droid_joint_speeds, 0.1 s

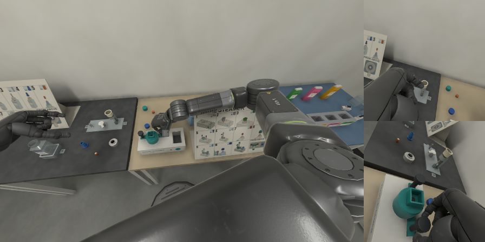R joints 68 41 -95 112 45 -48 37, 410 -58 125, -1 -1 -100, 68 73 -1, 18, tips 15 24 124, 15 70 125, 6 43 69, -10 43 60, -21 40 55. L joints 9 84 -4 133 71 -44 81, 404 238 369, 18 -69 -70, -97 -25 0, 54, tips 16 0 125, 15 -93 126, 6 -44 74, -10 -40 66, -22 -39 59. Torso joints 367. Base. Head -23 54. Camera 59 -27 689, 53 -23 -81, -39 -92 0

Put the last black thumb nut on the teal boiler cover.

[0.54, -0.11, -0.56, -0.41, 1.81, 0.63, -2.35, 0.82, 0.000, 0.000, 0.000, 0.000, 0.000, 0.000, 0.000, 0.000, 0.000, 0.001, -0.009, 0.011, -0.005, 0.000, 0.010, 0.03, 0.00, 0.00, 0.00, 0.02, -0.02, 0.00, 0.44, 0.000, 0.000, 0.000, 0.000, 0.000, 0.000, 0.000, 0.000, 0.000, 0.000, 0.000, 0.000, 0.000, 0.000, 0.000, -0.006, 0.000, 0.000, 0.00, 0.00, 0.00]
